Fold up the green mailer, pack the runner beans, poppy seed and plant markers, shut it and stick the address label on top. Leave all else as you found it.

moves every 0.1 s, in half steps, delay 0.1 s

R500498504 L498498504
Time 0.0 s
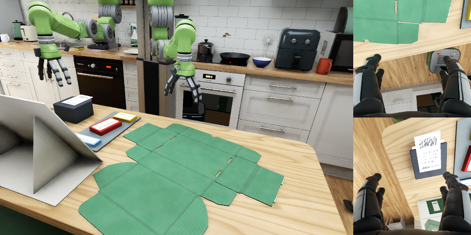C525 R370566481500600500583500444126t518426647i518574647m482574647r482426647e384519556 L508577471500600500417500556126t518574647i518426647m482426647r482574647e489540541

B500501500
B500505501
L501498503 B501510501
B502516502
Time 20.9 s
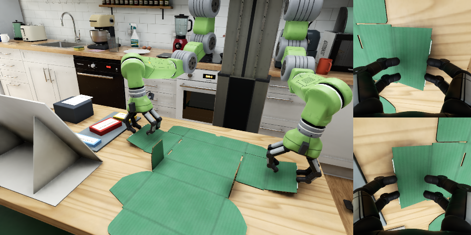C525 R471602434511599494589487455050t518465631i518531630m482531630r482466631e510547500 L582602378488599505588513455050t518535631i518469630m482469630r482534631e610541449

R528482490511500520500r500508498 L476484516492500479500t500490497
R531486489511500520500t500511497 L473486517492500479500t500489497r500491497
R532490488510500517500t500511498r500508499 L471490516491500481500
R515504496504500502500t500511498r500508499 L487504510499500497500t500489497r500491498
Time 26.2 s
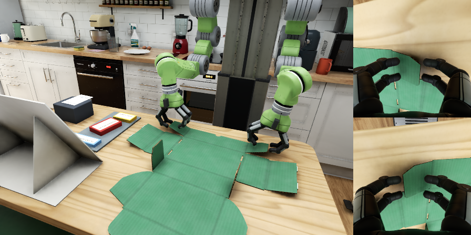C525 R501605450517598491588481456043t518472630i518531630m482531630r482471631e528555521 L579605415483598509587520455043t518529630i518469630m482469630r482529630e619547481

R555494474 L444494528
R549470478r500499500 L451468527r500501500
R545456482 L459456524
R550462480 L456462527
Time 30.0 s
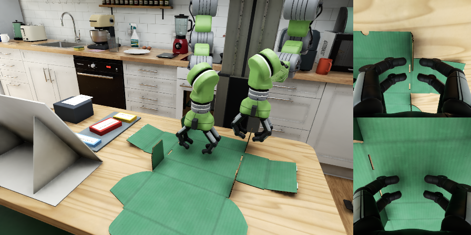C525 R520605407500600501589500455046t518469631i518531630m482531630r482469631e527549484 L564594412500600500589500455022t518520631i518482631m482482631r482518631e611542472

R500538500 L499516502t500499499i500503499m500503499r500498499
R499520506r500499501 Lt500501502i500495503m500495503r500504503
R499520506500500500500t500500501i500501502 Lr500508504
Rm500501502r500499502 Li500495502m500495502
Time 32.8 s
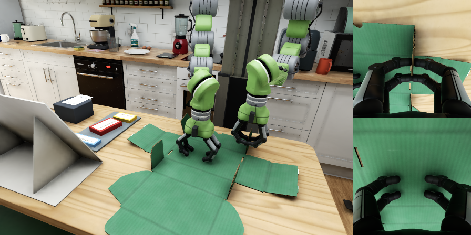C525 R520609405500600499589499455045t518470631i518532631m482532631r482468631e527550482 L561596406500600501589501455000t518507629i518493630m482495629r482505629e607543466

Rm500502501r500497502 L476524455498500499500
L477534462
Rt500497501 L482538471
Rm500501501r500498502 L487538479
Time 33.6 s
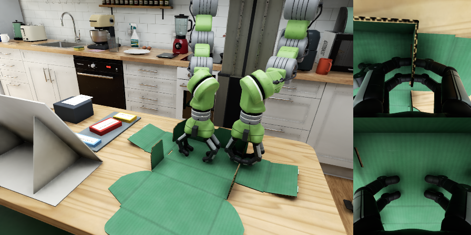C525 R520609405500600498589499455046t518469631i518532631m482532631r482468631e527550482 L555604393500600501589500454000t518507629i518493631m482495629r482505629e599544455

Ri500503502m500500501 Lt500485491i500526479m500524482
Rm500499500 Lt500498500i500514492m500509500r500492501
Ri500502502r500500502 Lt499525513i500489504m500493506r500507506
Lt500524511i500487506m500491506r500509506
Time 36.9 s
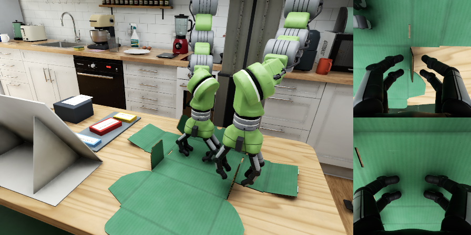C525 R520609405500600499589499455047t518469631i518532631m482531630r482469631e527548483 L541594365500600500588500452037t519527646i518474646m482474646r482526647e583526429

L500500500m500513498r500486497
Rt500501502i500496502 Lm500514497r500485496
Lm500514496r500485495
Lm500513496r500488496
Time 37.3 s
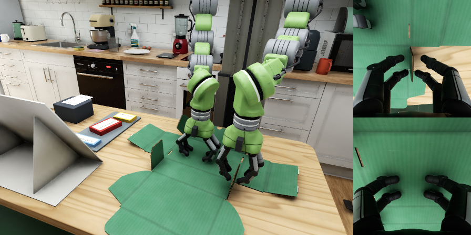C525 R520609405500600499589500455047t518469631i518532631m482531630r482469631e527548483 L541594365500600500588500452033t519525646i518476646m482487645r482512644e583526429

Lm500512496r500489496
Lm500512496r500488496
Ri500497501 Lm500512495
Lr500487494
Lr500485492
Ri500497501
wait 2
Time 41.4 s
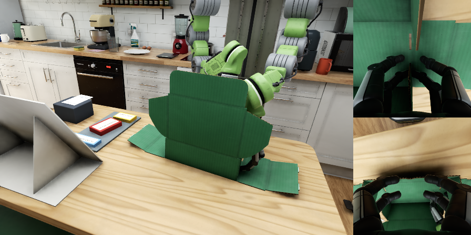C525 R546591438487596476588500452046t518469630i518531631m482531630r482468631e533557522 L553605390503600506588500452031t517524647i518476647m482491644r482504643e595540449

R495558491491500505500
R477520462497500501500 Lt503502500i500498500r500491496
R472492449 Lt504503499r500487493
R474482449 Lt505504499i500496500r500485492
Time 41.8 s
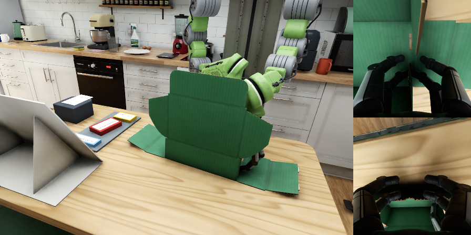C525 R545601438483594470588500452046t518469630i518531631m482531630r482468631e532559527 L553605390503600506588500452031t517523647i518477646m482491644r482504643e595541449

R478480456 Lt503504500i500495501
R480486465 Lt500503501i500494502r500485492
R488490477 L502516501506500496500t497501502i500493503
R496494489 L502512501511500494500
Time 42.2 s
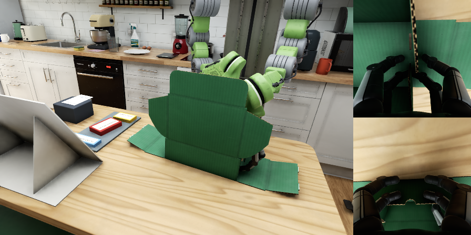C525 R540597429484594470588500453046t518469630i518531631m482531630r482468631e534558520 L553605390503600505588500452033t522526646i518476646m482491644r482504642e595541449

R498498495 L502510501
Rm500501501 Lt499498500i500502500r500493498
Rm500502501 L503512503503500497500i500504498r500489495
Lt500498499i500506497r500487494
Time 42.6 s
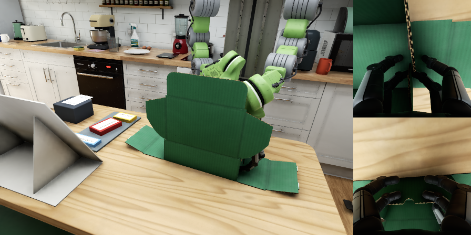C525 R540597427484594470588500452047t518469630i518531631m482529630r482468631e534558519 L553605390505599510588501452037t519526647i518473648m482491644r482505642e594539447

Rm500503501 Li500503498r500486493
Lt500489500i500509501
Lt500481497i500511498r500485492
Rm500504501 Lt500480496i500512498
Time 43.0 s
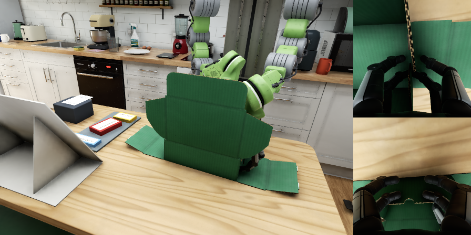C525 R540597428484594470588500452047t518469630i518531631m482529630r482468631e534558519 L553605390505599510588501452026t518522647i518479646m482491644r482505642e594539446

Lt500485496i500513496
Li500512497
Rm500504501 Lt500490496i500513496
Lt500486493i500512495
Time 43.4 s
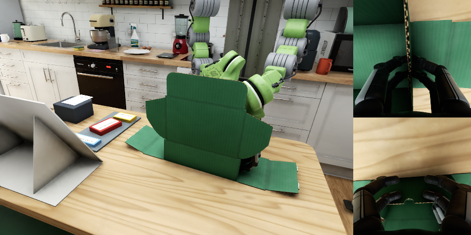C525 R540597428484594470588500452047t518469630i518531631m482530630r482468631e534558519 L553605390505599510588500452000t518504645i518490645m482491644r482504642e594539446

Rm500504501
hold
hold
R493480510503500499500 L505516504497500501500t500495496r500491497
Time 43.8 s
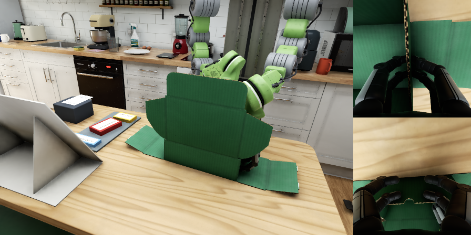C525 R540597428484594470588500452047t518469630i518531631m482531630r482468631e534558519 L553605390505599510588501452000t518502644i518488645m482491644r482504642e594539446

R486460522506500496500 L504518506492500503500t500493494r500488495
R484454528509500495500m500501501 L504522506492500503500t500491493r500487494
R477458529511500496500m500498500 L504522506493500501500t500488492r500486493
R450476531511500496500m500497499 L505522504496500500500t500485492r500486492
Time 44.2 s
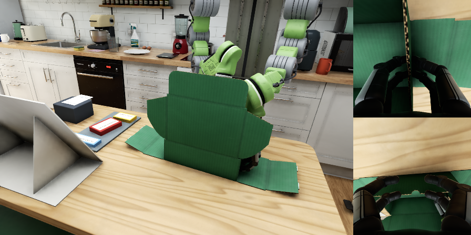C525 R537588432486595474588499453047t518469630i518531631m482534632r482468631e533556519 L553605390502600504588501453000t518503643i518490644m482491643r482505642e596542450

R421494531511500496500 Lt500483492
R408500532511502496500
R405500533511502496500 Lt500496498r500493498
R406502531511500494500 Lt500495496r500489496
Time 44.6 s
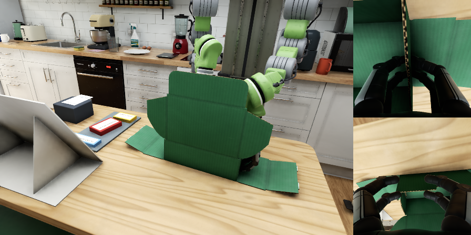C525 R520586439490598480588499452046t518469630i518531631m482532631r482468631e531554522 L553605390501600502588500453000t518501644i518488644m482491643r482504642e597543451

R404506526511500494500 Lt500493495r500489496
R403510512510500491500 Lt500490494
R403518497507500488500 Lt501487494r500487495
R405524483505500483500 Lt501485493r500487494
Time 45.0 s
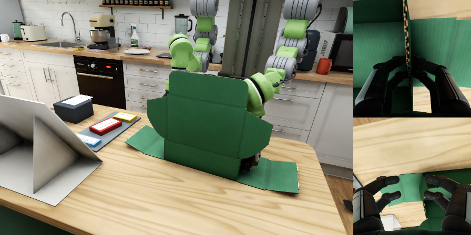C525 R498588444498599487588496453047t518469630i518531631m482531631r482468631e529551520 L553605390501600502588500453000t518503643i518489644m482492643r482505643e597543451

R407528473504498480500
R409532469502498479500
R412538471500500480500
R427556482498500484500
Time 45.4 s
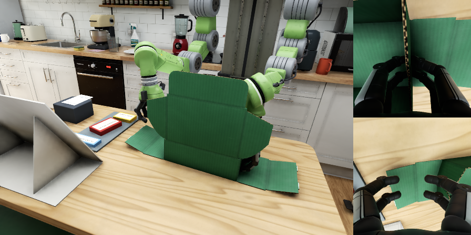C525 R478595438514598490587483453047t518469630i518531631m482531631r482468631e516549507 L553605390501600502588500453000t519501644i518488644m482491643r482505642e597543451

R448568495496500489500
R474548500
hold
hold
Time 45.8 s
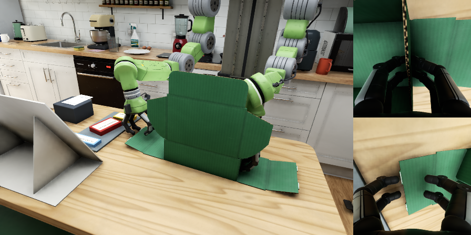C525 R469606437522597488585475454046t518469630i518531631m482531631r482468631e507550501 L553605390501600502588500453000t519502644i518488644m482491643r482505642e597543451

hold
R500500500500500500500
hold
R495504491500496500500
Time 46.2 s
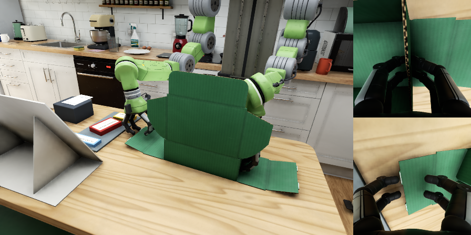C525 R469606437521597488585476454046t518469630i518531631m482531631r482468631e507550501 L553605390501600502588500453000t519501644i518488644m482491643r482505642e597543451

R488512477499490497500
R491512474498490495500
R505504483496496494500
R526498485496500494500
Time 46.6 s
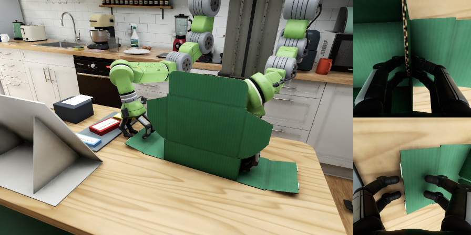C525 R467607433525596488587473459046t518469630i518531631m482531631r482469631e504549497 L553605390501600502588500453000t519501644i518488644m482491643r482505642e597543451

R545496482498500495500
R546484481497500497500e516494498 Le498508499
R533460484e508494501 Le498498499
R525446487500500500500
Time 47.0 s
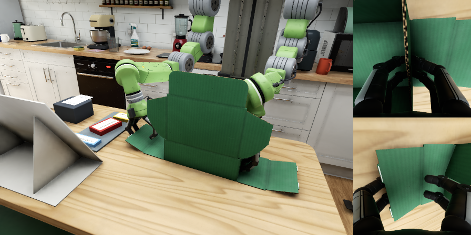C525 R475605429528595486586469459047t518469630i518531631m482531631r482469631e506549497 L553605390501600502588500453000t519501644i518488644m482491643r482505642e597543451

R530446487t500501500
R533446484502500501500
R536448483
R541452481502500501500r500502500
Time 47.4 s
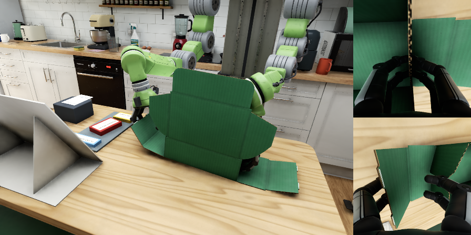C525 R481593426527595487586470459047t518468631i518531631m482531631r482468631e509547496 L553605390501600502588500452000t519501644i518488644m482491643r482505642e597542451

R549460478t500502500r500502499
R552466475502500501500
R552470475r500502499
R555476474501500503500t500504499
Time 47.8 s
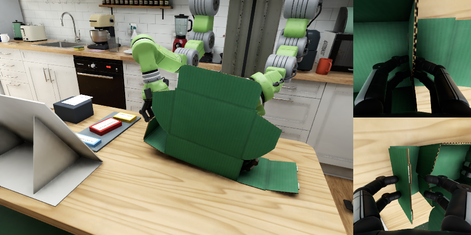C525 R491584422525596487587472459048t518467631i518531631m482531631r482469630e512544494 L553605390501600502588500453000t519501643i518488644m482491643r482505643e597542451

R557486475
R555492474t500500499r500500501
R555494474502500501500t500499500
R558506473503500503500r500499500
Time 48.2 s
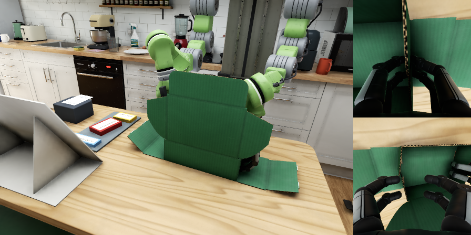C525 R503581416524596488587473459045t518470630i518531631m482531631r482470631e516543492 L553605390501600502588500453000t519501643i518487644m482491643r482505643e597542451

R563522471503500508500
R554538476506500516500
R535552485509500524500
R504528500507500518500
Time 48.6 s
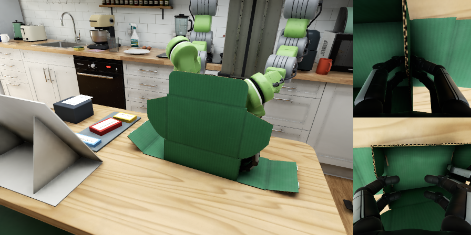C525 R515587410515599493589484457046t518470630i518531631m482531631r482469630e521545488 L553605390501600502588500453000t519501643i518487644m482491643r482505643e597542451

R464474517502500505500
R435440529498500495500 Lt499497497r500490496
R423438536497500492500 Lt499497496r500487494
R418448539497500492500
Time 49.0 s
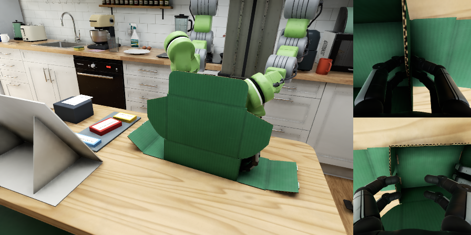C525 R506581415512599494589487457046t518470630i518531631m482531631r482469630e521543488 L553605390501600502588501453000t518502643i518488644m482492643r482505643e597542451

R413464541499500493500 Lt499492495r500486493
R407480543499500493500 Lt500489495r500485492
R406492542497500492500 Lt500486495
R410510542497500492500
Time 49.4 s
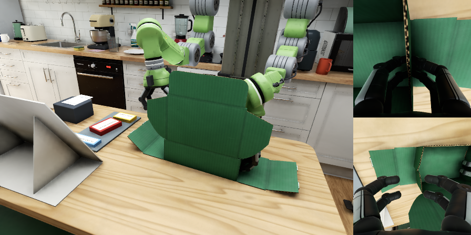C525 R487575424518598491589480458046t518470630i518531631m482531631r482469630e513538492 L553605390501600502588500453000t518503643i518489644m482492643r482505642e597542451

R415532540496500489500 L505520504
R442556527494500484500 Lt501495496r500490496
R487580505489500480500 Lt501494494r500488495
R527576488490500474500 Lt501492494
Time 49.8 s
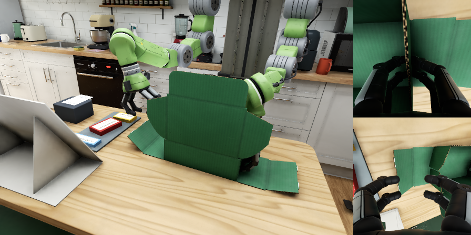C525 R472584431528595487586469459046t518470630i518531631m482531631r482469630e504539495 L553605390501600502588500453000t518503644i518489644m482492643r482505643e597542451

R555546478491500470500 Lt501489494r500487494
R567516470492502468500 Lt500486493r500486493
R572500470493502466500 Lt500484493
R575498467496502474500
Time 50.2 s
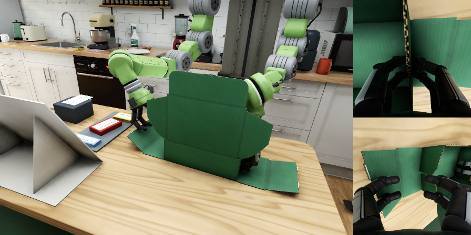C525 R484592425549585481576447462046t518470631i518531631m482531631r482469630e503546495 L553605390501600502588500453000t519502643i518489644m482492643r482505642e597542451

R584504462
R573506466500500509500 Lt500497497r500493497
R552506477505498524500 Lt499495496r500488495
R533504484505498533500 Lt499494495
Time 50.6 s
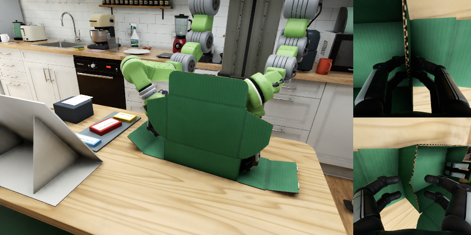C525 R499593418551584481575446462046t518470631i518531631m482531631r482469630e508550494 L553605390501600502588500452000t519503644i518489644m482492643r482506643e597542451

R524506489505500535500 Lt499490494r500487494
R519506491504500537500 Lt500488494
R514510493504500537500 Lt500485494r500486493
R509510495504502532500
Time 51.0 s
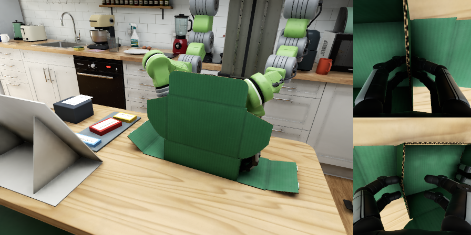C525 R503595416527595485586469460046t518469631i518531631m482531631r482469630e516551494 L553605390501600502588500453000t518502643i518489644m482492643r482506642e597542451

R505510498502502525500
R503512499502502520500 Lt501496496r500489496
R500512500500502520500 Lt501495495r500488495
R500508500500500515500 Lt501494494
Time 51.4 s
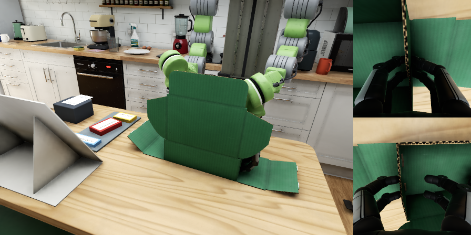C525 R504597415508599486590487458046t518469631i518531631m482531631r482469630e521552495 L553605390501600502588500453000t519502643i518489644m482492643r482506643e597542451

Lt500491494
Lt500488494r500487494
Lt499485494r500486493
hold
hold
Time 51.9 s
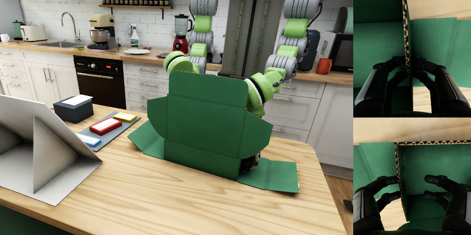C525 R503598415503599486591491459046t518469631i518531631m482531631r482469630e522553496 L553605390501600502588500453000t518502643i518489644m482492643r482506642e597542451

Lt500496497r500489496
R501502498 Lt501494495r500488495
Lt501493495
Lt501490494r500487494
Lt500488494
Lt499486494r500486493
R500502500501500503500t500504500i500497500m500497500r500503500
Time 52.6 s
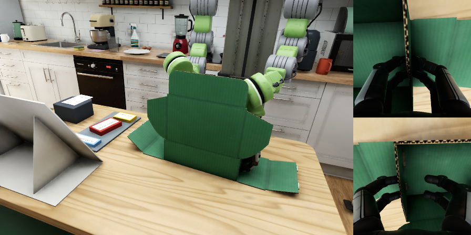C525 R503598415504599486591491459046t518469631i518531631m482531631r482469630e522553496 L553605390501600502588500453000t519502643i518489644m482492643r482506643e597542451

R500512500502502512500t500506500i500491500m500492500r500508500
R500524500501502518500i500489500m500489500r500511500 Lt500496497r500489496
R499530502501502513500t500503500i500495500m500495500r500499500 Lt500494495r500488495
R497530503t500502500i500496500m500495500 L505518504t500493495
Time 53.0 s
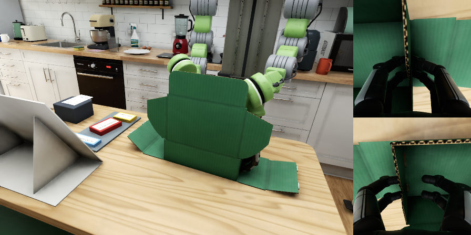C525 R503601415496599487591498458034t518475631i518524631m482525631r482474631e524554496 L553605390501600502588500452000t518502644i518488644m482492643r482506643e597542451

R495524502t500502500 L505508504497500501500t500490494r500487494
R494518504t500503500m500498500 L505496504495500502500t501488493r500486493
R494510504t500501500r500501500 L505496504496500500500t501486493
R495506507t500505497i500489495m500489495r500512496 L503498503
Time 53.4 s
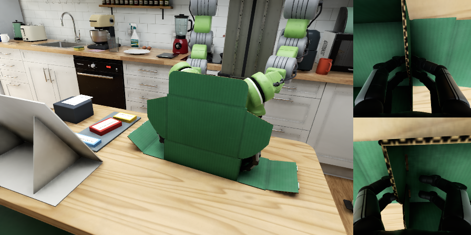C525 R502607415494599488590500457027t518477631i518520631m482520631r482471630e524555498 L553605390500600500588500453000t519502643i518489644m482492644r482506643e598543453

R495502507t500501500i500499500m500499500r500502500
R496500505t500501501i500502501m500502501r500504501
Rt500499501i500503501m500503501r500500501
Rt500505497i500492496m500492496r500511496
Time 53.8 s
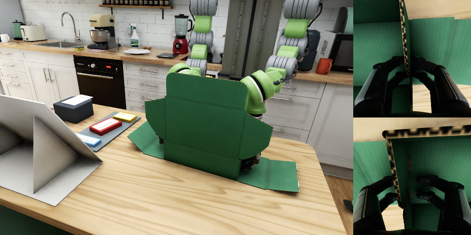C525 R500607416494599487590500457022t518480630i518517630m482517630r482476630e524556498 L554604390500600499588500453000t519501643i518488645m482492644r482506643e598543454

Rt500501500i500502500m500502500r500503500
Rt500499501m500504502
hold
Rr500499501
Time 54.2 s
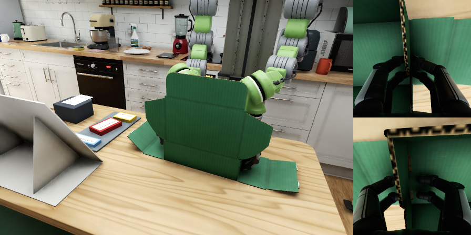C525 R500607416494599487590500457021t518481630i518518629m482518630r482481629e524556498 L554604390500600499588500453000t519501643i518487645m482492644r482506643e598543454

R501498503
hold
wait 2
Rt500506500i500496500m500495500r500505500
hold
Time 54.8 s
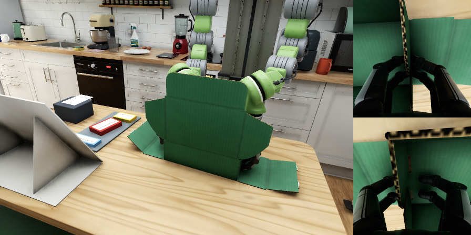C525 R500607416494599487590500457024t518480631i518520630m482520631r482480630e524556498 L554604390500600499588500453000t519501643i518487645m482492644r482506643e598543454

Ri500496500m500495500r500505500
Rt500503500i500496500m500495500r500505500
Ri500496500m500495500r500505500
Rt500503500i500496501m500495500r500505500
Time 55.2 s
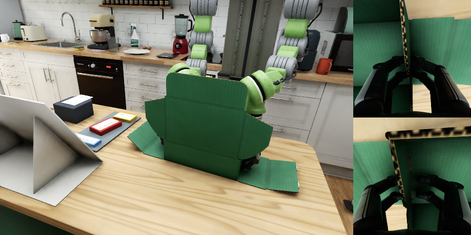C525 R500607416494599487590500457014t518486631i518516630m482514631r482485631e524556498 L554604390500600499588500453000t519501643i518487645m482492644r482506643e598543454

Rt500503500i500496501m500495500r500505500
Rt500504500i500495500m500495500r500505500
Rt500504500i500494500m500495500r500505500
Rt500504500i500494500m500499500r500501500
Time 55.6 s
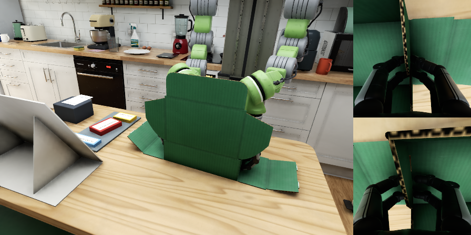C525 R500607416494599487590500457005t518490631i518511631m482508631r482491631e524556498 L554604390500600499588500453000t519501643i518487645m482492644r482506643e598543454

Rt500500499i500498500m500498499r500501499
Rt500505495i500491493m500489492r500511492
Rt500512490i500482485m500480484r500521485
Rt500516488i500477481m500475480r500526480
